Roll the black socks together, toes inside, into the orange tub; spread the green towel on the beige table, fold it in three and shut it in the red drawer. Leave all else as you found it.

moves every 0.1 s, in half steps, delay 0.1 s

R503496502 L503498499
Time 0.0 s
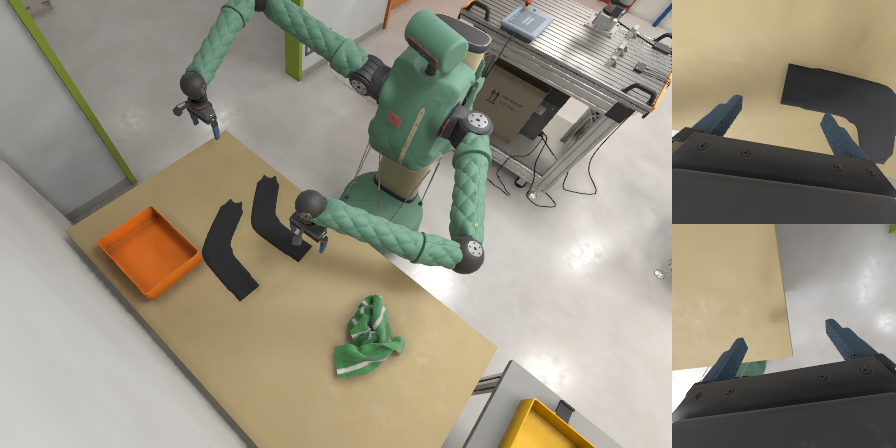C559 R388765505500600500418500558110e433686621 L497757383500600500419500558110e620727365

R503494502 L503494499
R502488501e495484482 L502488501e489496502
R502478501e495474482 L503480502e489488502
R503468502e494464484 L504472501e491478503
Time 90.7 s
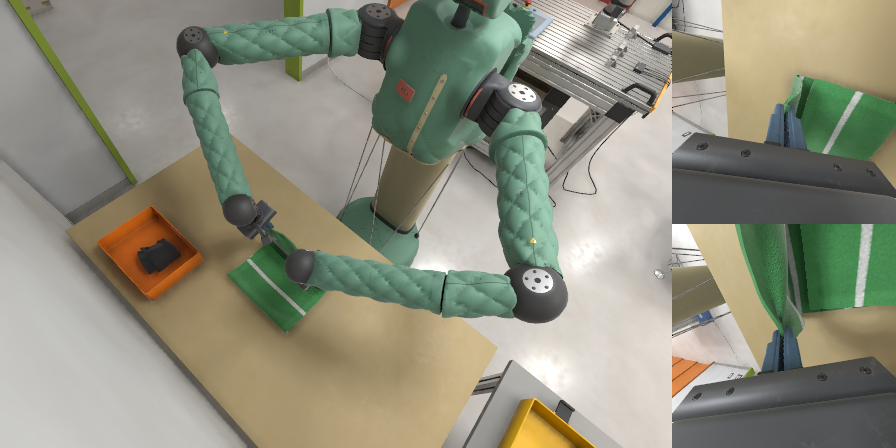C559 R466746387527592530438540432003e411658484 L509746350526592530439540432003e608649309

R444522438512500490500e531538420 L444522435511500491500
R448532442509500492500e534542420 L449534441509500492500
R454546450506500495500e535546427 L454546447508502493500
R458558454506500498500e541554422 L458560452506502495500
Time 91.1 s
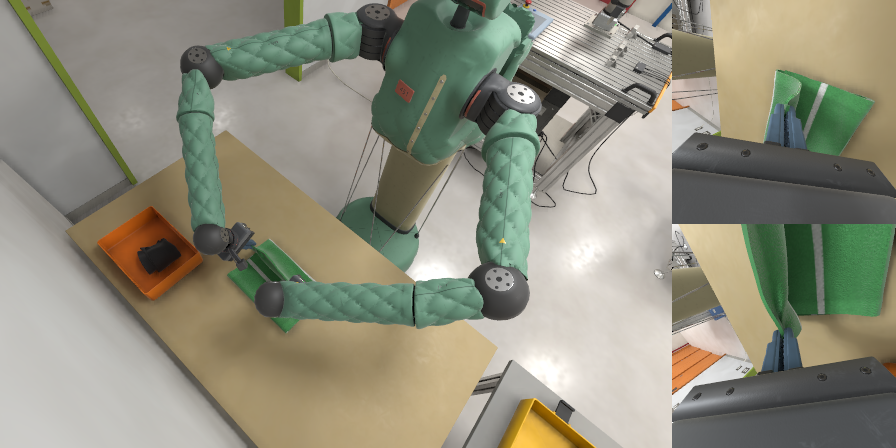C559 R453751373534586538442551436003e416664471 L496751335533586538443551436003e595656312

R461564457506500498500e545558424 L461564455502500496500
R465564462503500497500e547558425 L463564458502500496500
R468560466503500497500e549558429 L469560464
R476544476503500497514 L476544473502500499514
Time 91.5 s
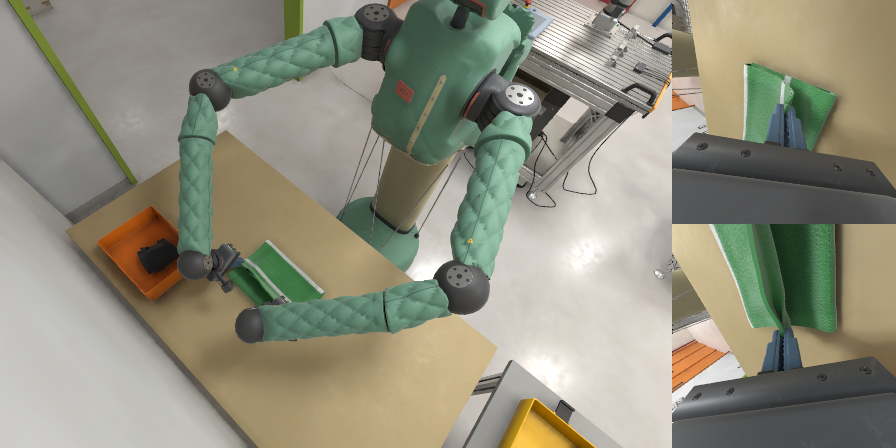C559 R443765362538583542444556439003e423673459 L486766323537583542445557439003e581667318

R491522489 L490522488
R499500498501500502528 L499500498500500500526
R501482502 L504484502
R496470498498500501507 L499472496497500500506
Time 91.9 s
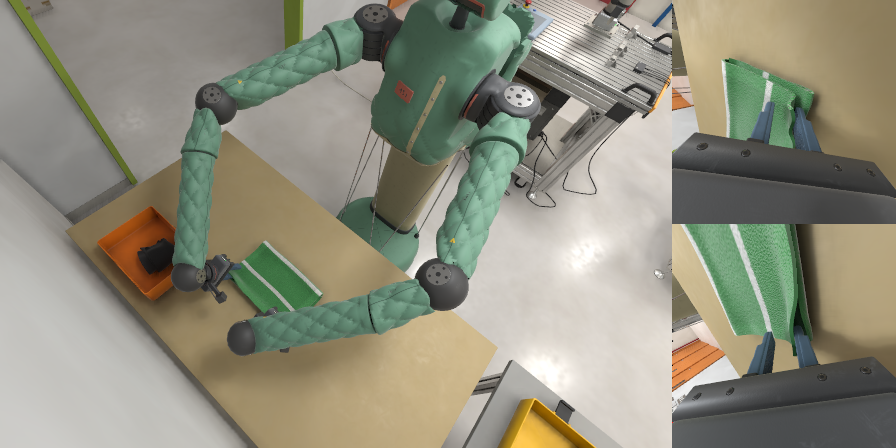C559 R440772358539581543445558440027e427678453 L482772320538582544446558439027e576672321

R489460491497500503500 L492460488
R482452494491500508505 L497452481492500507506
R479448513482498516500e478462527 L516446481482500516500
R479442537474498525507e458444568 L538442486471498525506
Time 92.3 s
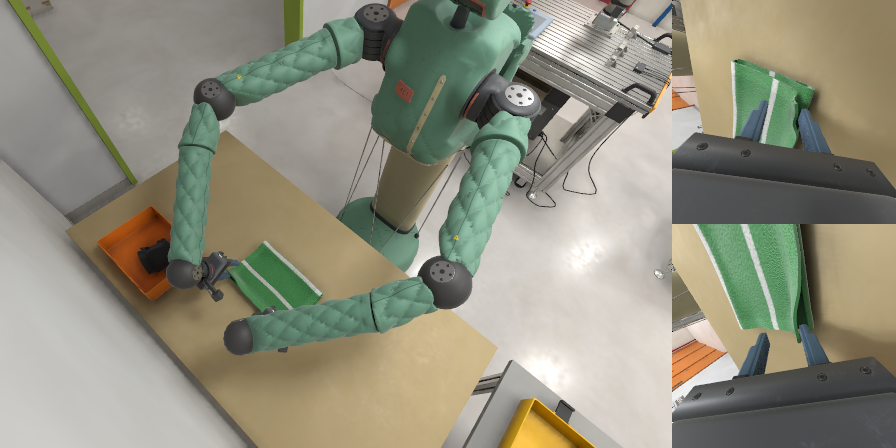C559 R438765357538583542444556439043e425673455 L481766318538582542445557438044e577668320

R483438551466498532500e452440589 L556438491464498531500
R483438560461498534500e453444604 L563438491461498534500
R484438558461498534500 L560440490461498534500
R485452550467498529500 L552454492468498527500
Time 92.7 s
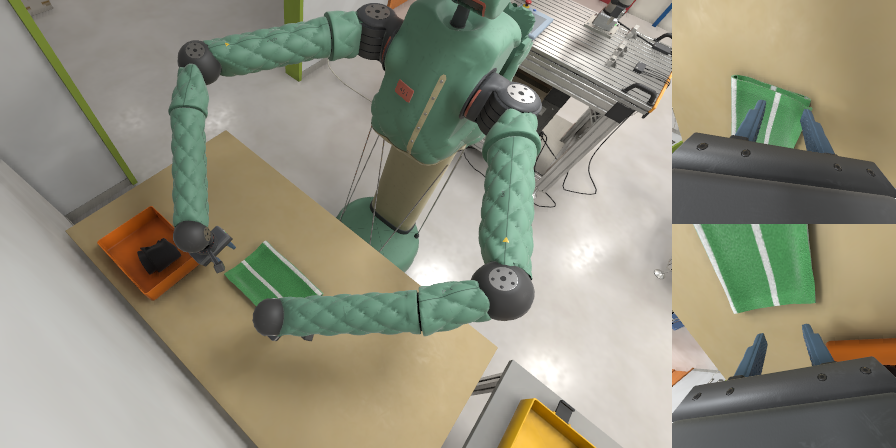C559 R433754365519595523437530429050e413658477 L490754315520595522437530428050e601650310

R489464533477500520500 L534464494479500521500
R493480519486500512500 L520480496488500513500
hold
hold
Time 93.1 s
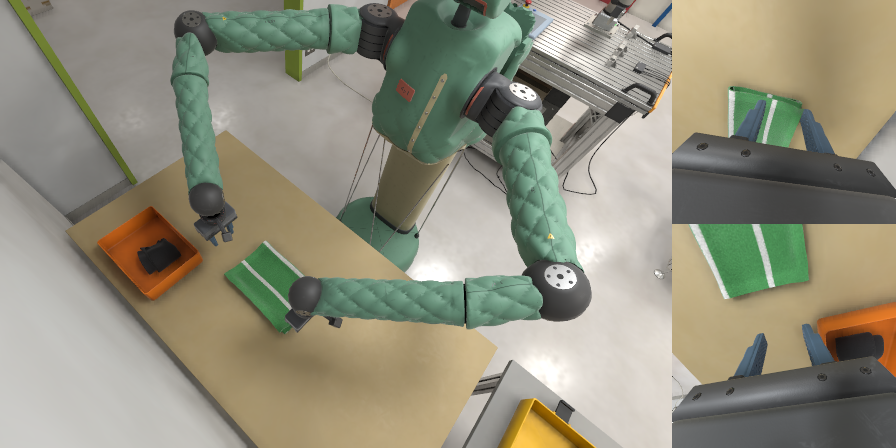C559 R431744374500600501434501425050e409652493 L499745313500600501435501424050e617642308

L503498503
hold
hold
R503494503
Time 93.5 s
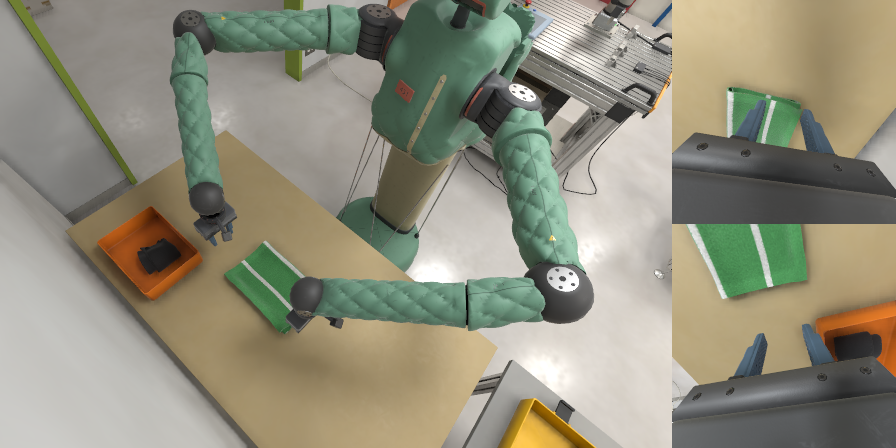C559 R430745374500600501434500425050e409652494 L499745313500600501435501424050e618642308

R501494504 L501496504
L501496504
hold
hold
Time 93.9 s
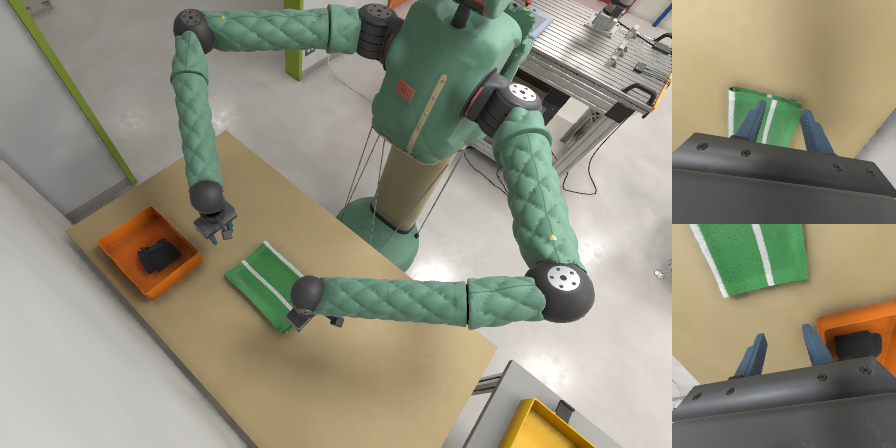C559 R430744375500600501434500425050e409651494 L500745313500600501435501424050e618642308

hold
B498498500
B491493500
B481486500
B470478500
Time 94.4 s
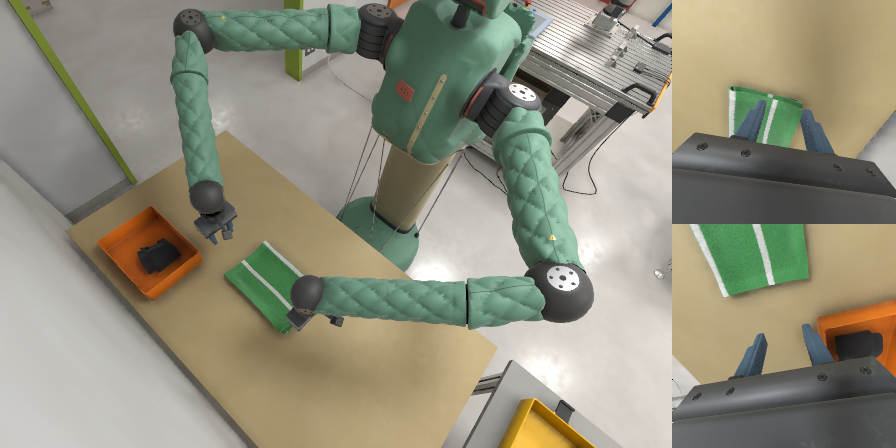C559 R430744376500600501434501425050e409651496 L500745314500600501435501424050e618642310

L502488511497500500500 B462472500
B454467500
B450464499
B447461500
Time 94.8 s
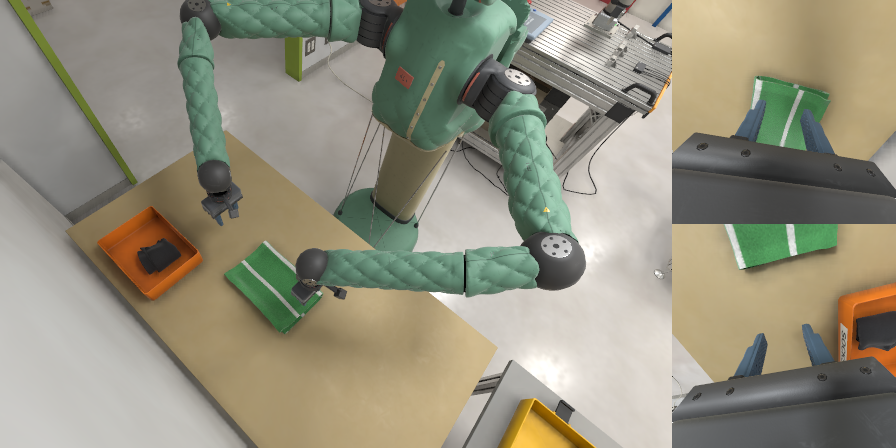C559 R432744395500600501434500425050e410651516 L501744334500600500435500424050e620641328

B447460501
B449462501
B454465500
B460470500
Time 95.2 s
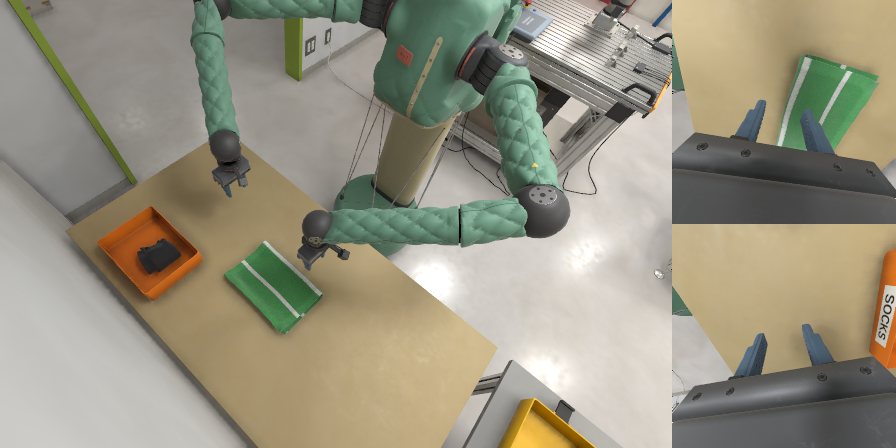C559 R434744423500600501434500424050e412651542 L504744361500600500435500424050e622642356

B469476500
B478483500
B488491500
hold
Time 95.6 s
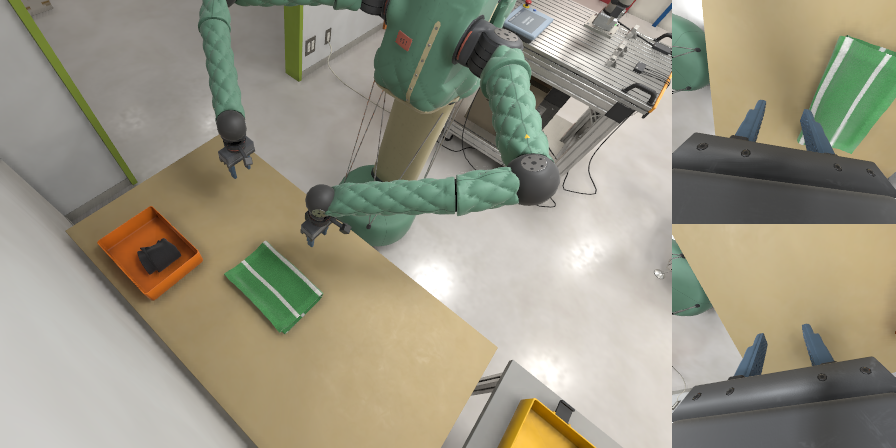C559 R435744440500600500434500425050e413652558 L505744379500600500435500424050e623642373

hold
hold
hold
hold
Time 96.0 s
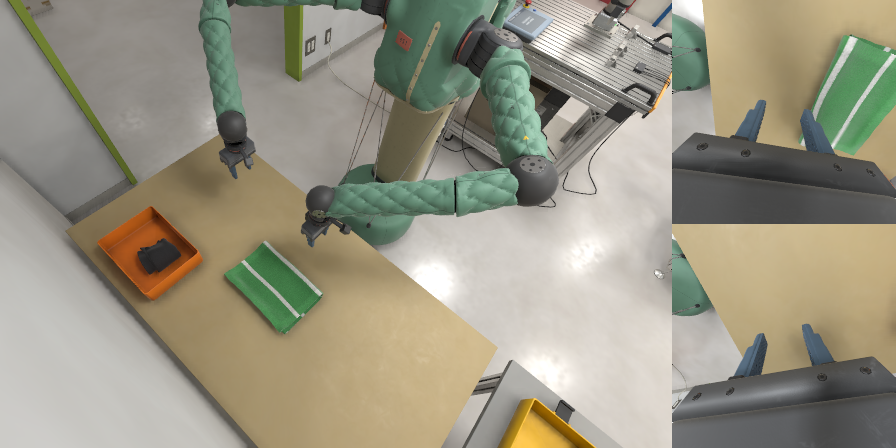C559 R435745440500600501434501424050e414652560 L505745379500600501435501424050e623642374

hold
hold
hold
R502498499500502500500 L501500502
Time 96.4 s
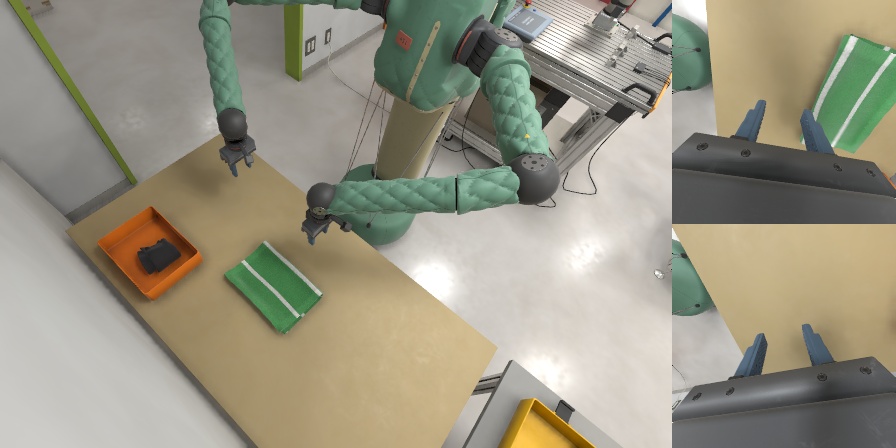C559 R435744441500600500434500425050e413651560 L505744380500600500435500424050e623642374

R499496498500510500500 L497500518498500501500
R495494497500520500500 L494502542495500504500
R486492493500536500500 L484506574491500505500
R480490489498552501500 L478512600490500506500
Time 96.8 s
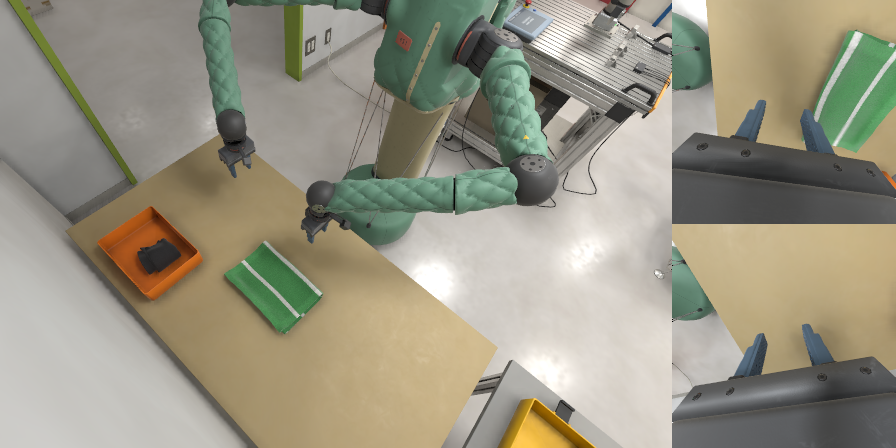C559 R435744440500600501429500429050e413652560 L504745383499600499435499424050e623642374

R476490484498560501500e503506473 L473514616490500506500e437504509
R473492484500564500500e506504471 L472516621489500509500e427504513
R474492482500564500500e506506471 L472516618488498510500e425510514
R474490482500566500505e507508471 L474518623485498510500
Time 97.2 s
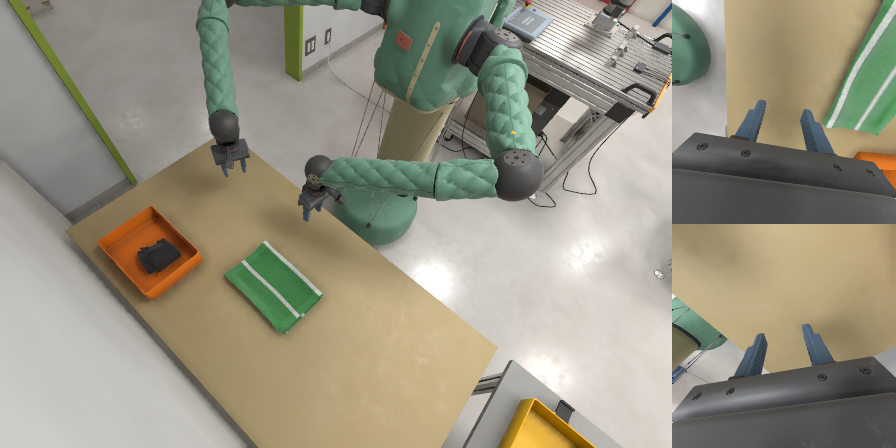C559 R430742437500600500409500458050e414651558 L499748403495600492435491424050e612641376

R477490483498566501500e507508471 L472516621484500512500
R474490482498566501500e506508471 L472516621482500513500
R474490482500566500500e508508467 L472516621480500514500
R476490484500564500500 L471514617480500514500
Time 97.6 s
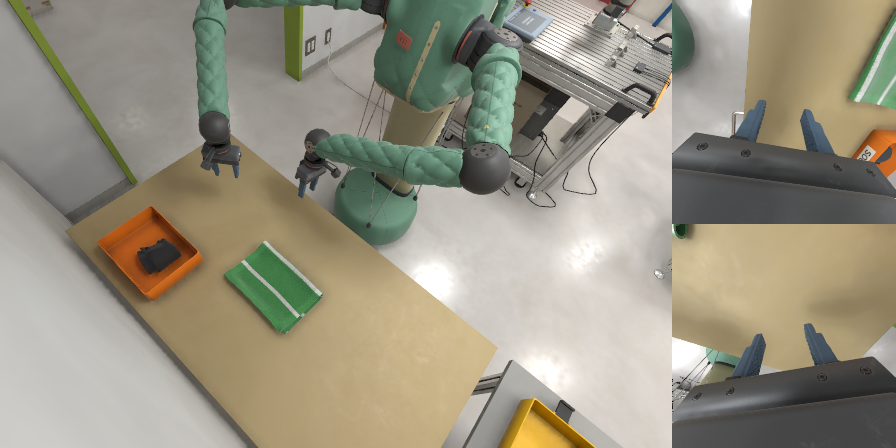C559 R424741433500600500401500512055e415651555 L492752432485597479438475426050e594642381

R477490483498562501500 L472514618483500514500
R480490483498558501500 L474514617483500514496
R487492488500546500500 L474514620480500514500
R493492492500530500500e508502472 L472514618480500514500e381536573
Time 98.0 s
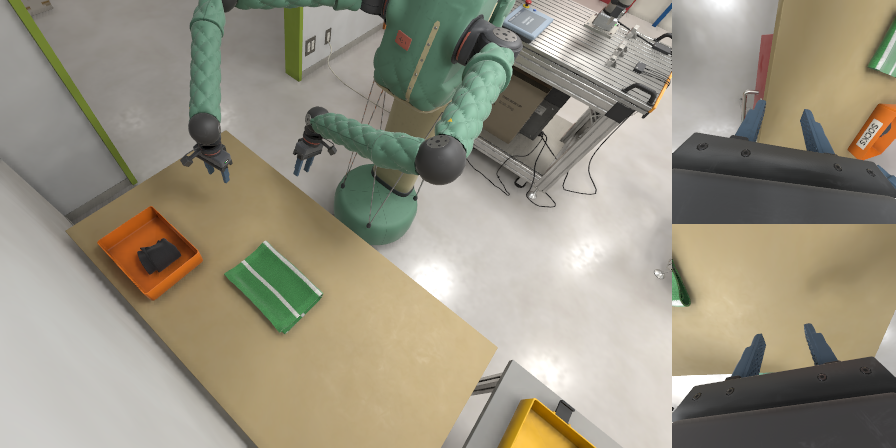C559 R418740429500600500416500555055e415651553 L486756456476591466441459430050e572648390

R497494497e506504476 L473518616480500514500
L475524603480498514500
R503496500500500500500 L478546579480498514500
L482570547482500513500
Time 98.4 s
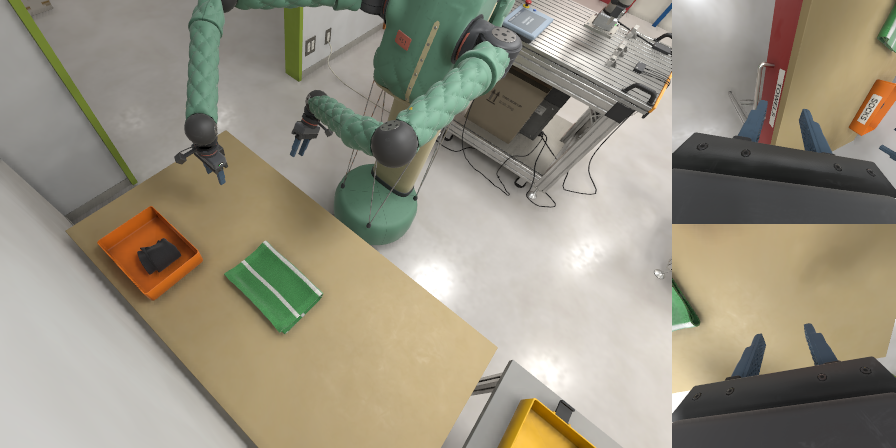C559 R416739428500600500424500565055e416650551 L480761480467582454447443437046e548656407

L486592515483500514500
L489602496485500513500
L492602491488500510500e480574538
L493590492490500506500e485564534
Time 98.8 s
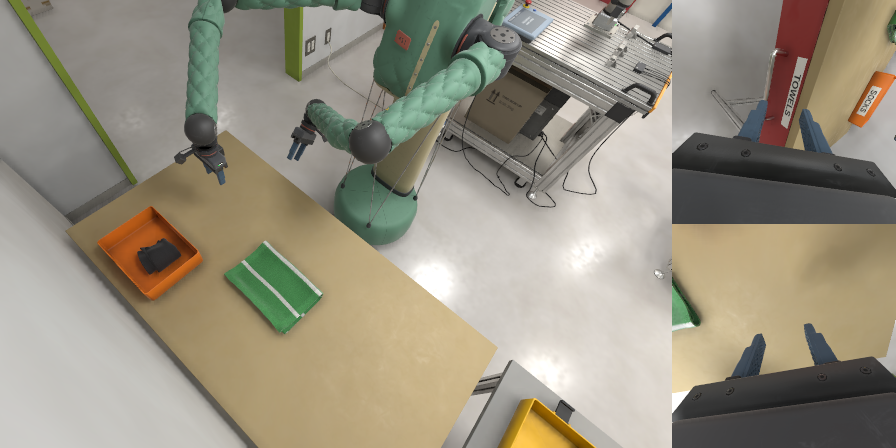C559 R417739428500600500424500565055e416651551 L476779486460572444453431445046e538671419

L496564495494500505500e491546523
L499538496e499532511
L502516499
hold
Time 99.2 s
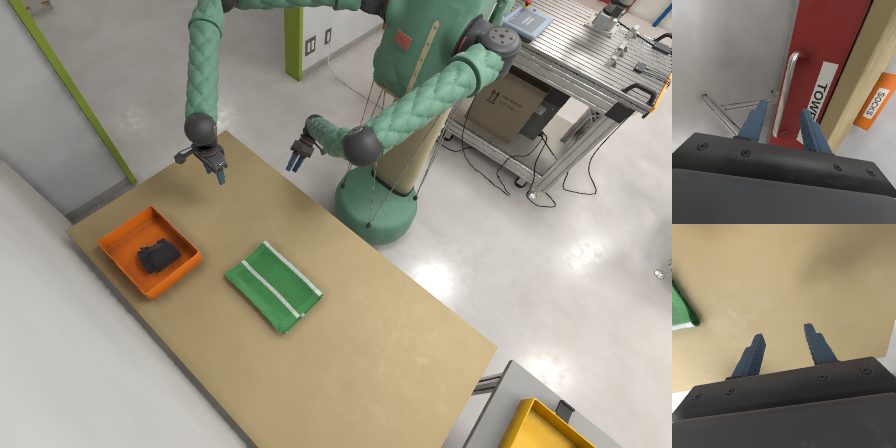C559 R416739428500600500424500565055e416650551 L474794485458568440456427448046e535681425

hold
hold
hold
hold
R503498500 L502498499
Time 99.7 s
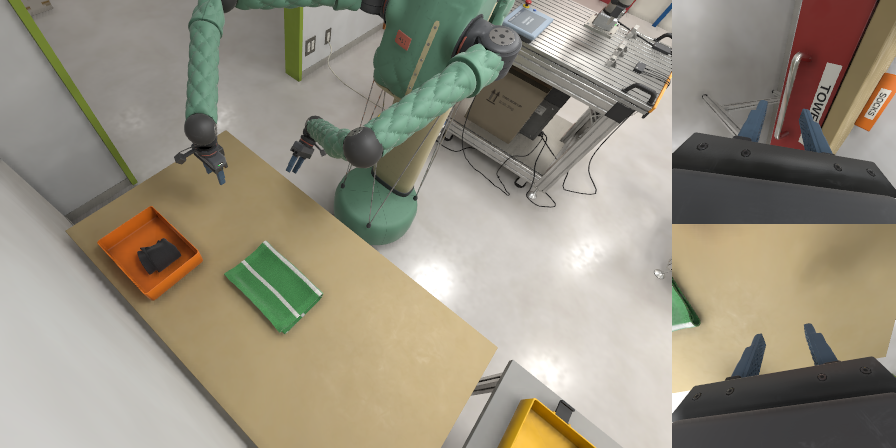C559 R416739428500600500424500565055e416650551 L474795485458568440456427448046e535682425

R504498499
L502498499
hold
hold
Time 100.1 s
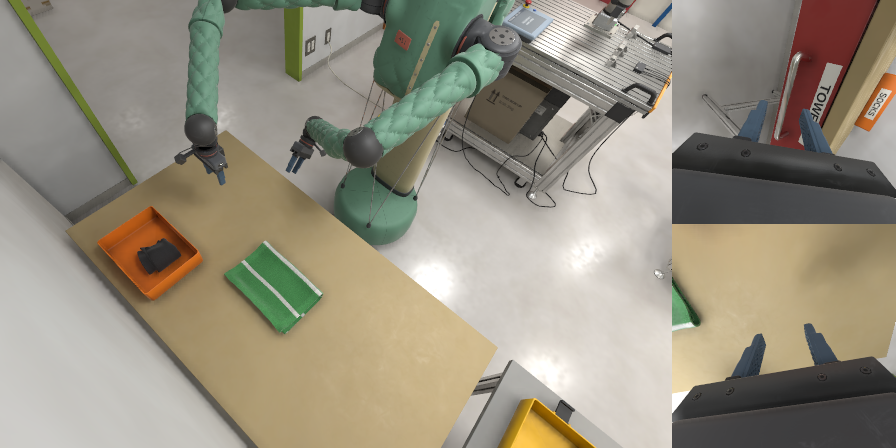C559 R417740428500600500424500565055e416651551 L474795484458568440456427448046e535682425

hold
L497504497
L492510491
L483520483
L474528475
L471534472
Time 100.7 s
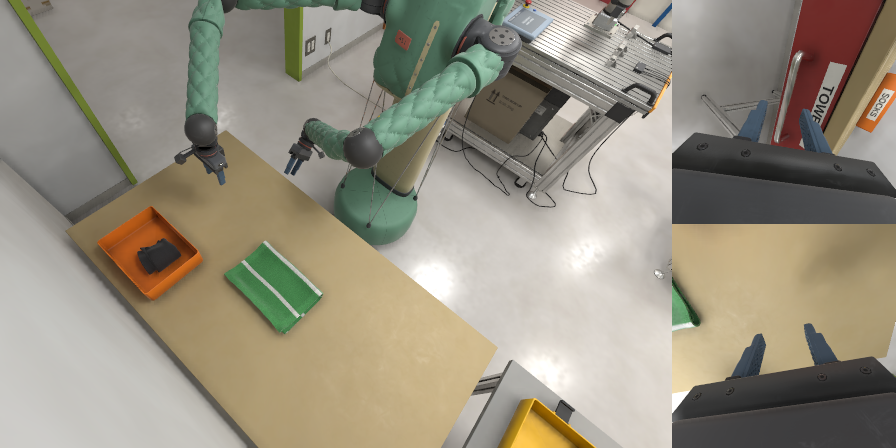C559 R417740428500600500424500565055e416651551 L472797483458568440456427448046e536683425

L471534472
L475526477
L482520482500502500492
L492510491
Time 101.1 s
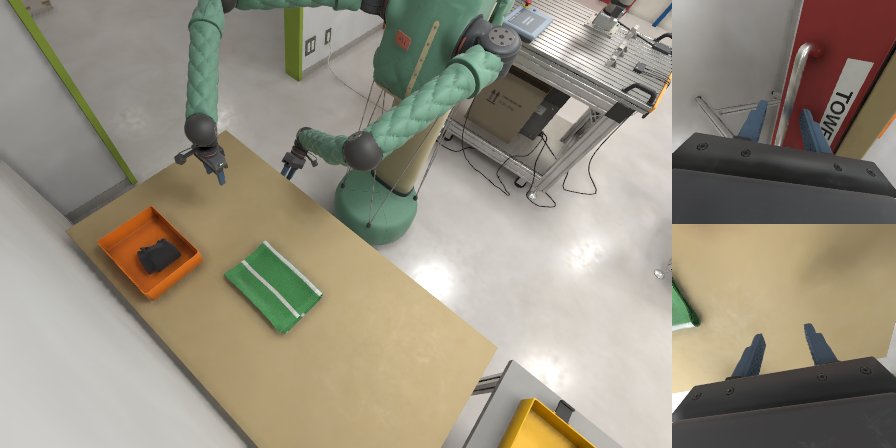C559 R417740428500600500424500565055e416651551 L465805476458568440456427448046e536687426

L496506493500500500472
L495506491
L500502497
hold
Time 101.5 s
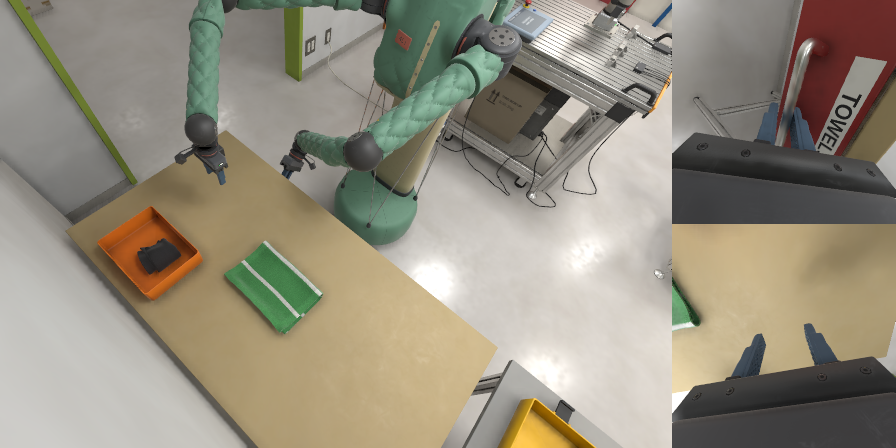C559 R417740428500600500424500565055e416651551 L464807475457568440456427448018e536688426

L504496502500500500482
hold
L505500503
hold
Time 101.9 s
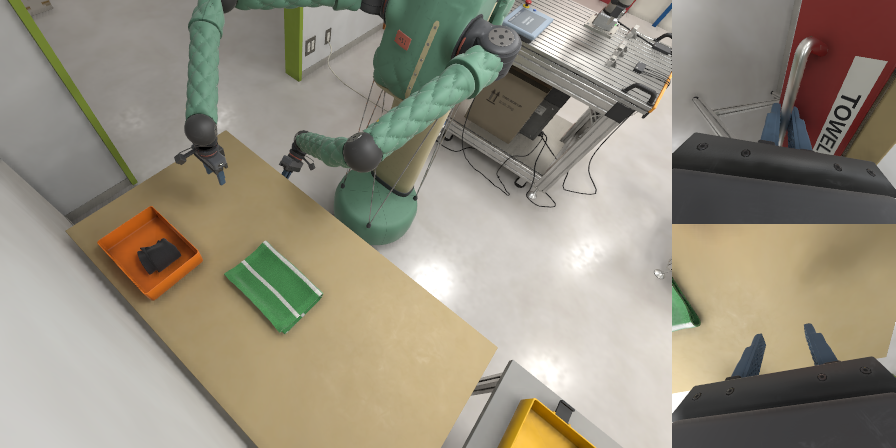C559 R417739428500600500424500565055e416651551 L463807474457568440456427448012e536687426

hold
hold
L504500502
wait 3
L505500503
L508500506
L515500514
L525498526
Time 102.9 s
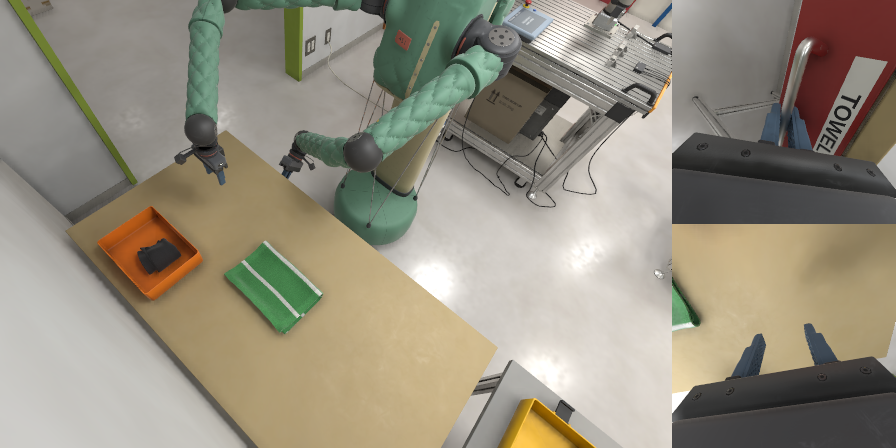C559 R417740428500600500424500565055e416651551 L463807474457568440456427448012e537688426

L539498543
L551498556
L559498565
L565498573
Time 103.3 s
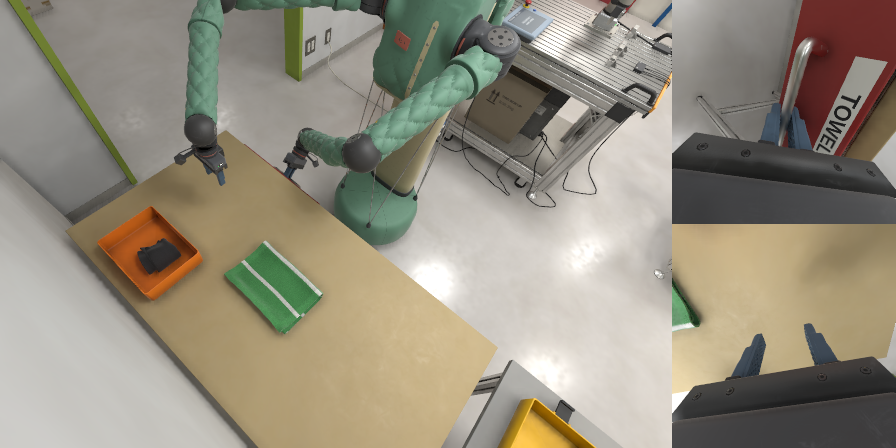C559 R416740428500600500424500565055e416650551 L468807480457568440457426448012e536689427

L567498575
L568498576
L568498573
L568498573
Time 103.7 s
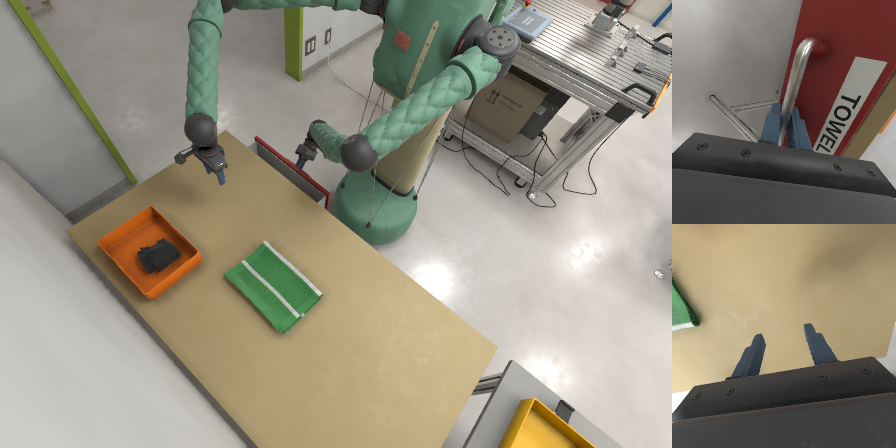C559 R416739428500600500424500565055e416650551 L480807494457568440457426448012e535695431

L569498575
L572498575
L571498574
L571496574502498499500
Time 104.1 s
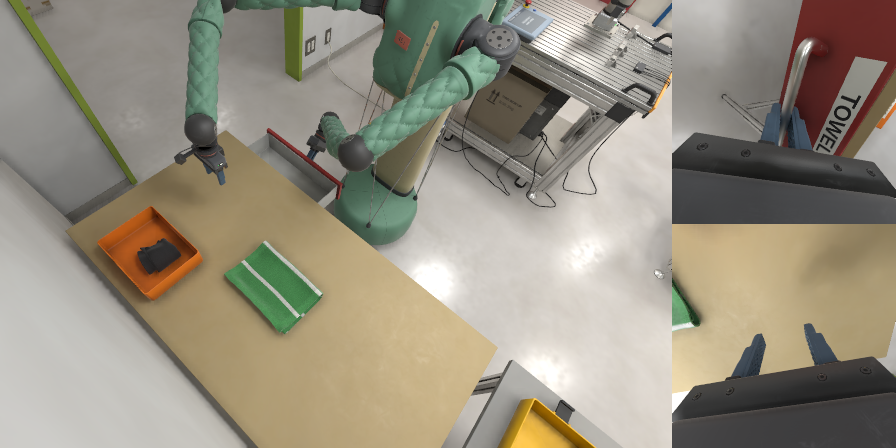C559 R416740428500600500424500565055e416650551 L490807506457568440457426448012e533702438

L567496569
L559496563503496497500
L550496552503494497500
L537496537502496499500
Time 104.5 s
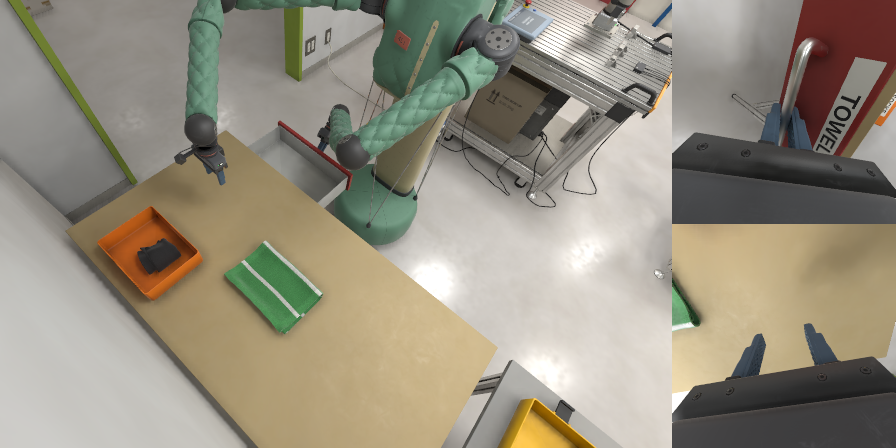C559 R416740428500600500424500565055e416650551 L501807520458568440457427447012e533710445

L525494523
L516494513
hold
hold
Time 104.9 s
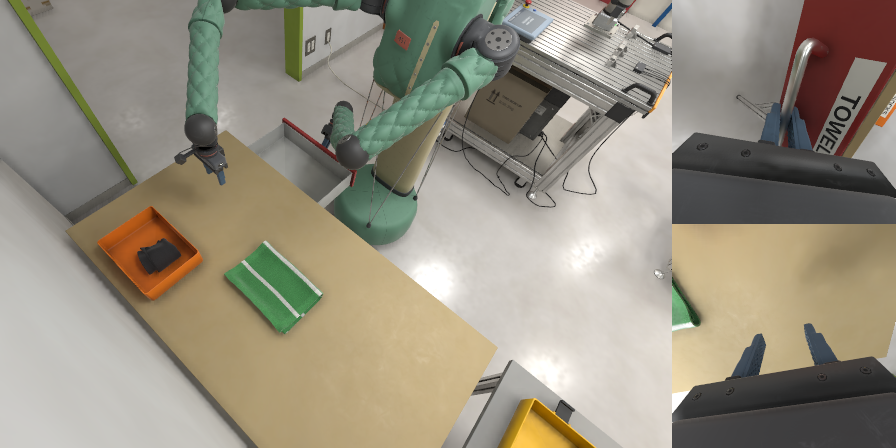C559 R417740428500600500424500565055e416651551 L506807525459569440457427447012e533712447

L503498500500500500500
hold
hold
hold
L502498499
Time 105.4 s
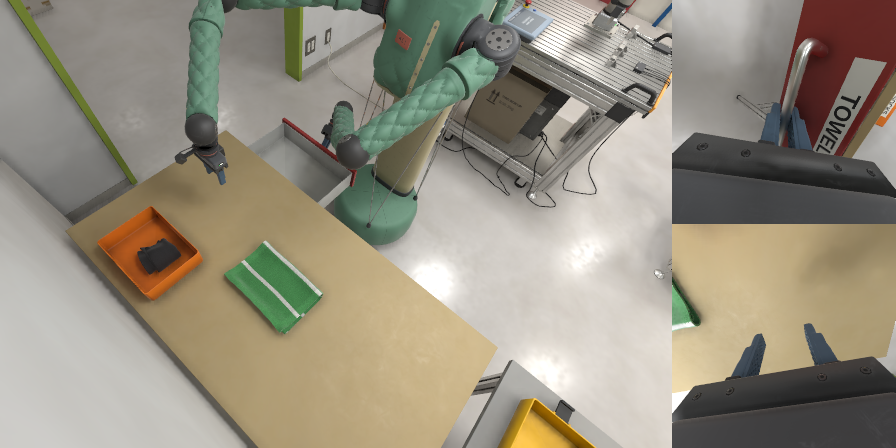C559 R417739428500600500424500565055e416651551 L506807525460569440456427447012e533712447

hold
hold
hold
L503498500
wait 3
L503498500500500500504
L505496503
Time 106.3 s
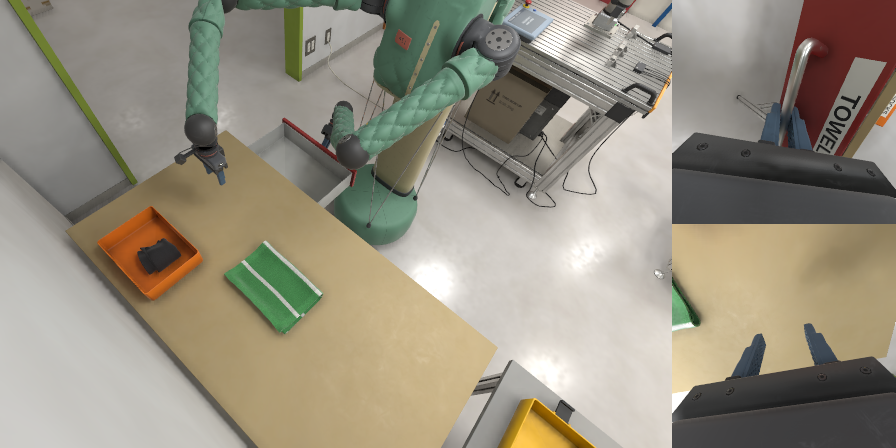C559 R417740428500600500424500565055e416651551 L506807525460569440456427447012e532712447

L509494508501498502520
hold
L504494505500498500514
L506488510
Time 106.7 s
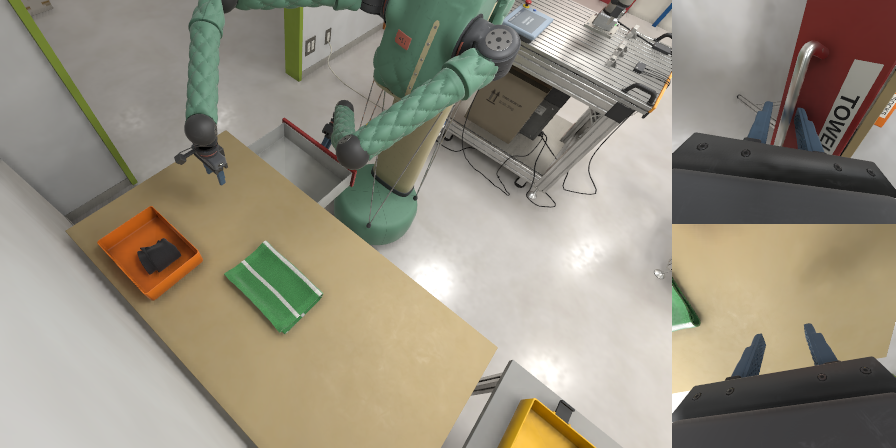C559 R417739428500600500424500565055e416651551 L507807526460569440457428446040e533713448

L507476515
L517462523503500500500
L525450526507502496500
L527432513516504489500
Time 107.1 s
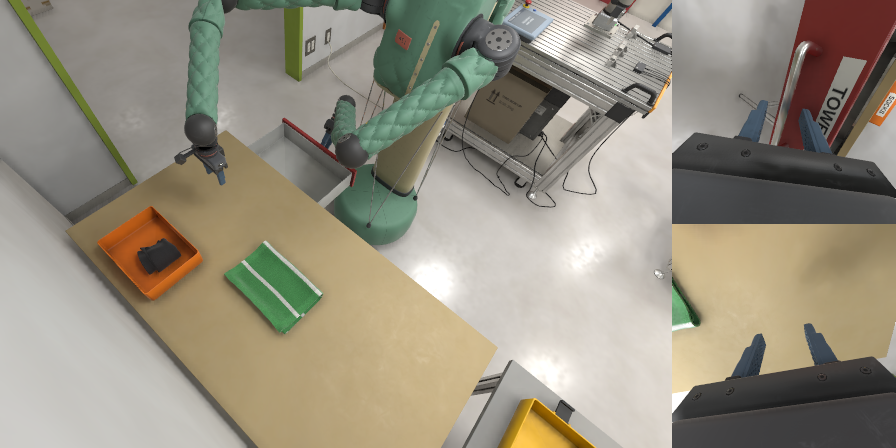C559 R417740428500600500424500565055e416651551 L509802529460570440457428445045e532712449

L526418496528504481500
L523408478537506476500
L520408465540510476500
L509420440531512478500
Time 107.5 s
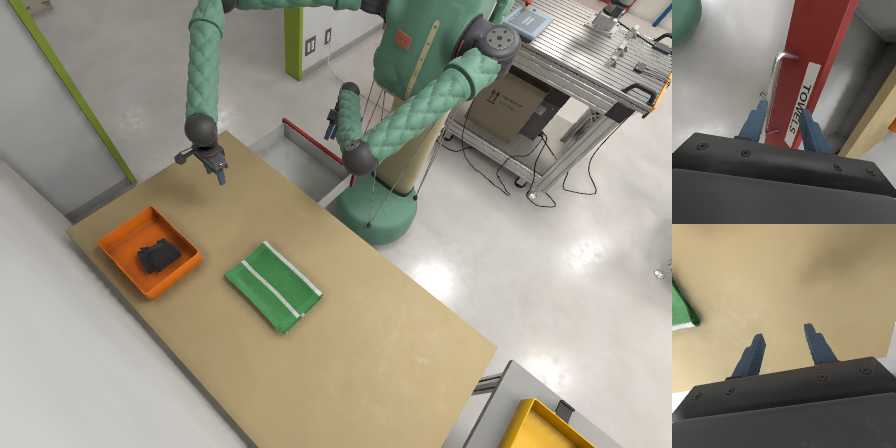C559 R417740428500600500424500565055e416651550 L514784528470586459445449434045e537704434

L497436416520514483500
L485454397511516488500
L480464385503518492500
L478466379501522492500
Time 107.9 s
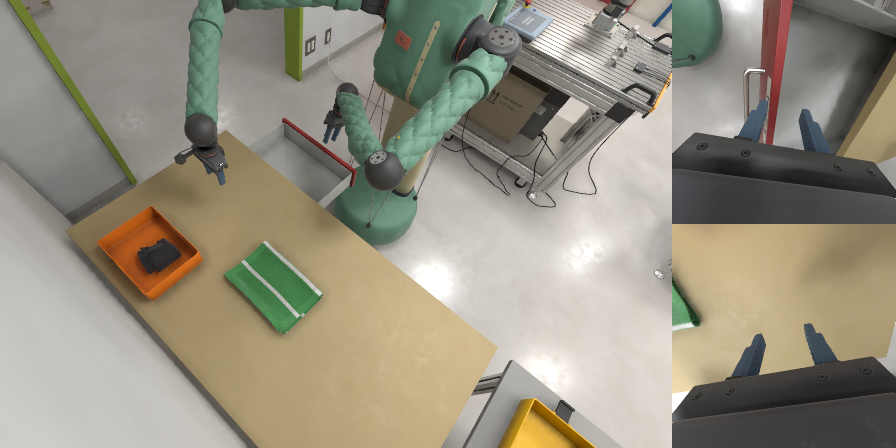C559 R417740428500600500424500565055e416651551 L513772510476594474433465434045e551688410

L475466376501526492500
L475468376501528492500e583402428
L479468381501528492504
L477466380501530492500
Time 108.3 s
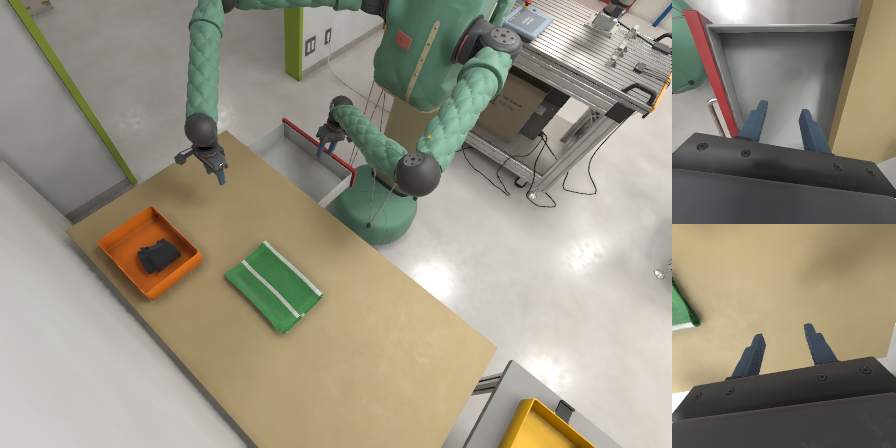C559 R417740428500600500424500565055e416651551 L507766484478595479419470449045e568668393

L477468380501530492500
Re504514483 L478470379501530492500e575428465
L481470377501532492500e569430473
L488476381500530494500
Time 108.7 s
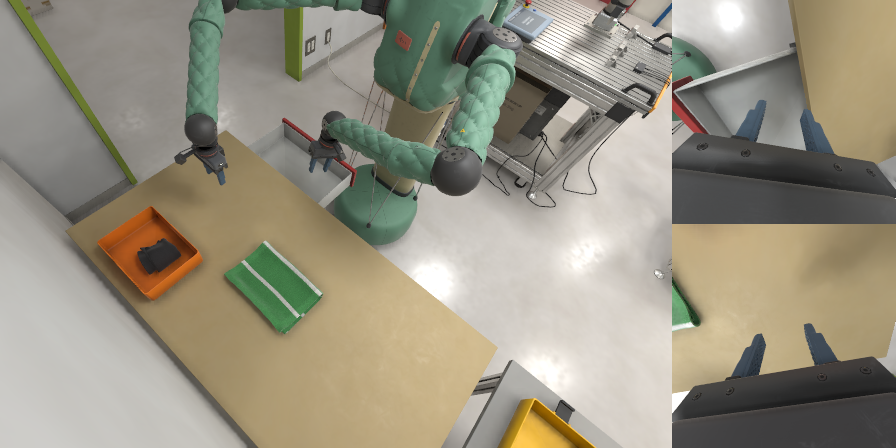C559 R417739428500600500424500565055e416651551 L502759458480597484408476468049e585651384

L494484376500530494500
R508500491 L502492377500530494500
R515504474 L504494375502532496505
R530514446497500497500 L507498379503530495500e553486489
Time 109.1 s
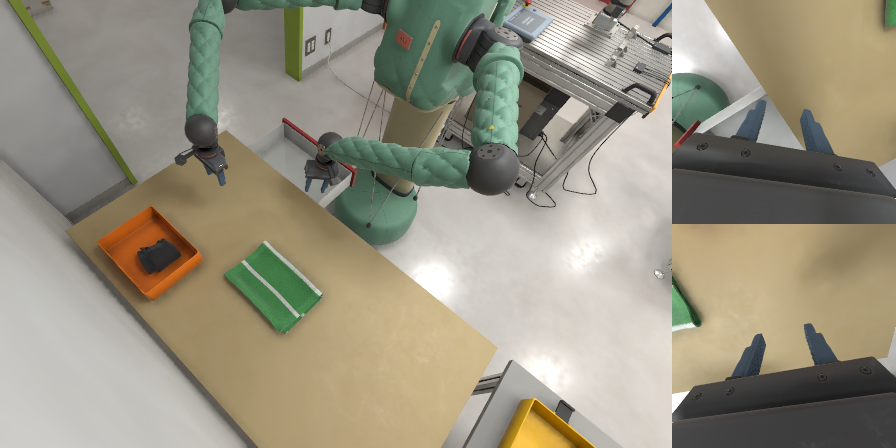C559 R417740427500600500424500565055e416651551 L500757435481598489403480487049e601641378

R540522418496502495500e533534409 L508500377503530495500e543492492
R549528400495502497500e542538393 L507496379502530496500
R554530391493502495500e551542385 L510498376500532497500
R557534388493502495500e560552380 L510498376500532497500
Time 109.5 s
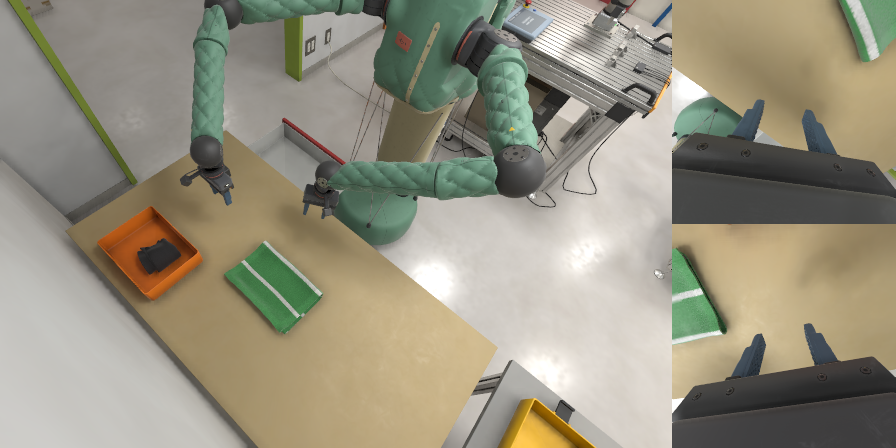C559 R425746409503600497425504566055e421655536 L501757405483598496402484511054e614638376

R555530387493502495500e568550383 L506494379502532496500
R557534391493500495500e577558378 L508498380503530497500
R554534393493500495500e584560383 L506498381502530499500
R550540396493502495500e596562381 L505496377502530499500
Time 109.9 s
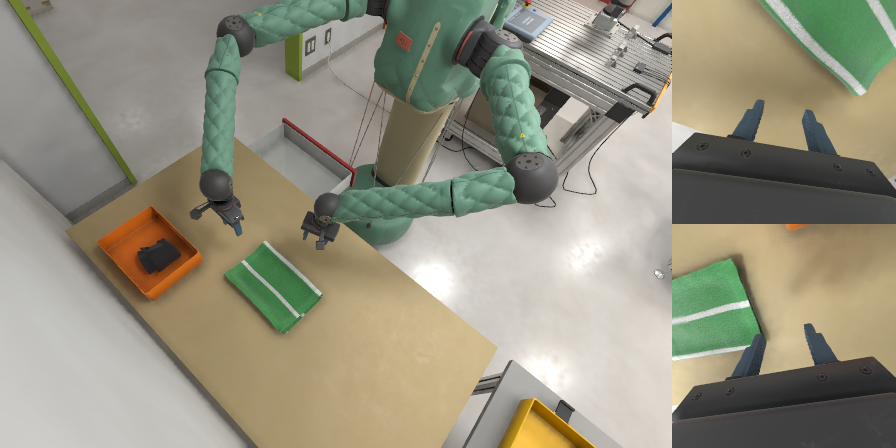C559 R437753384508599493426510566055e432664515 L502757379485599502406485532054e622640375

R546548406495502497500e604568387 L506498379502530499500
R535542430495502497500e591558409 L504494378502528499500
R523530459 L505498383502528499500
R508514482 L502496382500528500500
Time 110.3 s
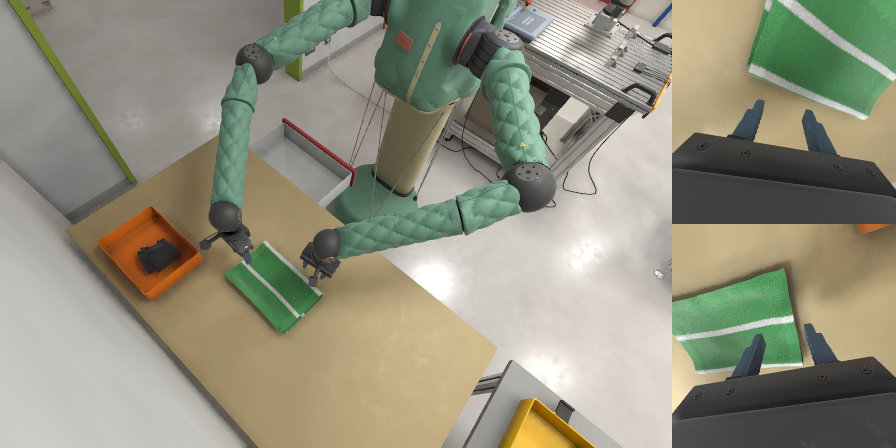C559 R445763366511599491427514567055e448673496 L503757352487599507415485551054e624646374

L500500387500526500500
L490512393500520500500
L477528409500514500500
L471534433
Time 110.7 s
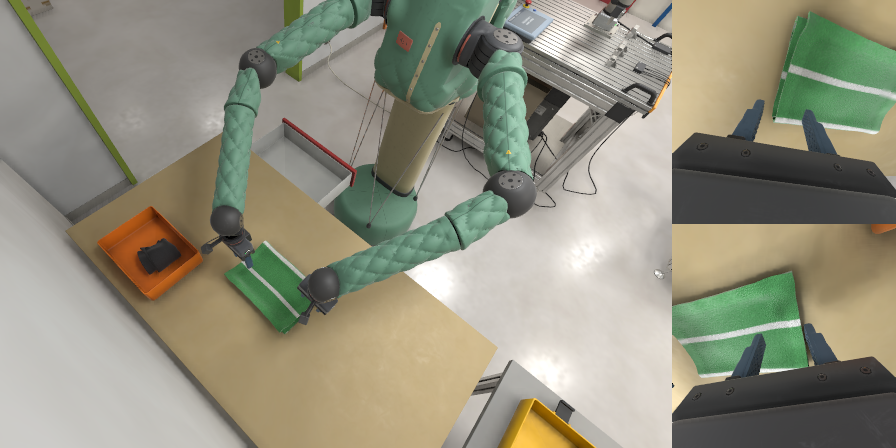C559 R446764364511599490427515567055e451674494 L502759328488599511425484564054e618655374

L475528461
L485514486
hold
L501494504
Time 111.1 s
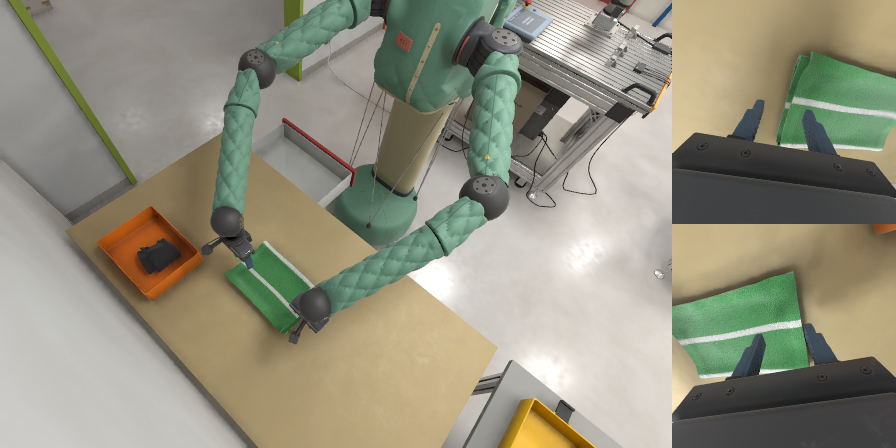C559 R446765364511599490427515567055e451674494 L498765320488599511426484565054e607663377

hold
R500498503 L500498503
R500506503 L497504505500502500500
R500512506 L495512510
